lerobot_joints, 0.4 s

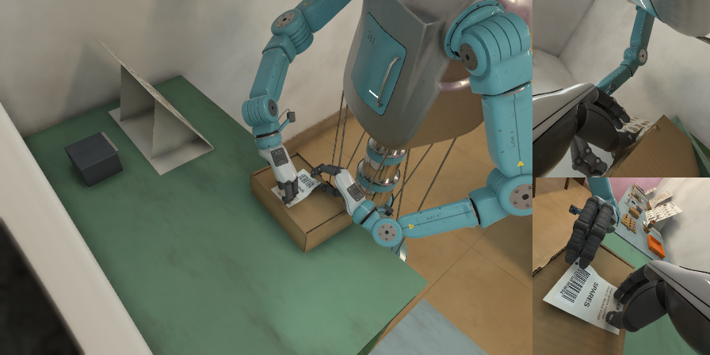R joints 63 -10 -84 51 89 -54 -48, 405 165 90, -5 -1 -100, -16 99 -1, 24, tips 15 27 124, 21 66 125, 4 66 124. L joints -17 34 -13 93 -32 57 48, 309 158 104, 46 -76 -47, -17 44 -88, 17, tips 15 -30 125, 22 -62 126, 4 -61 125. Torso joints 410. Base. Camera 639 766 849, -19 -64 -74, -96 27 2
{"right_j1.pos": 63.4, "right_j2.pos": -9.9, "right_j3.pos": -83.8, "right_j4.pos": 50.6, "right_j5.pos": 88.9, "right_j6.pos": -54.4, "right_j7.pos": -48.2, "right_grip.pos": 25, "right_thumb_x.pos": 15.2, "right_thumb_y.pos": 26.7, "right_thumb_z.pos": 124.4, "right_index_x.pos": 21.2, "right_index_y.pos": 65.7, "right_index_z.pos": 125.2, "right_middle_x.pos": 4.4, "right_middle_y.pos": 65.6, "right_middle_z.pos": 124.1, "left_j1.pos": -17.3, "left_j2.pos": 34.3, "left_j3.pos": -13.1, "left_j4.pos": 93.4, "left_j5.pos": -31.8, "left_j6.pos": 57.5, "left_j7.pos": 48.4, "left_grip.pos": 18, "left_thumb_x.pos": 15.0, "left_thumb_y.pos": -29.7, "left_thumb_z.pos": 124.9, "left_index_x.pos": 21.6, "left_index_y.pos": -61.7, "left_index_z.pos": 125.7, "left_middle_x.pos": 3.8, "left_middle_y.pos": -61.5, "left_middle_z.pos": 125.3, "t1.pos": 410.1, "forward.pos": 0.0, "left.pos": 0.0, "turn_left.pos": 0.0}

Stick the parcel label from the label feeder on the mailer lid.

{"right_j1.pos": 64.8, "right_j2.pos": -4.6, "right_j3.pos": -87.1, "right_j4.pos": 63.0, "right_j5.pos": 87.0, "right_j6.pos": -52.8, "right_j7.pos": -39.2, "right_grip.pos": 26, "right_thumb_x.pos": 15.4, "right_thumb_y.pos": 26.8, "right_thumb_z.pos": 124.4, "right_index_x.pos": 21.2, "right_index_y.pos": 66.6, "right_index_z.pos": 125.3, "right_middle_x.pos": 4.4, "right_middle_y.pos": 66.9, "right_middle_z.pos": 125.1, "left_j1.pos": -17.3, "left_j2.pos": 34.3, "left_j3.pos": -13.1, "left_j4.pos": 93.4, "left_j5.pos": -31.7, "left_j6.pos": 57.5, "left_j7.pos": 48.5, "left_grip.pos": 18, "left_thumb_x.pos": 14.9, "left_thumb_y.pos": -29.7, "left_thumb_z.pos": 123.9, "left_index_x.pos": 21.5, "left_index_y.pos": -62.0, "left_index_z.pos": 125.7, "left_middle_x.pos": 3.8, "left_middle_y.pos": -61.5, "left_middle_z.pos": 125.2, "t1.pos": 409.8, "forward.pos": 0.0, "left.pos": 0.1, "turn_left.pos": 0.0}
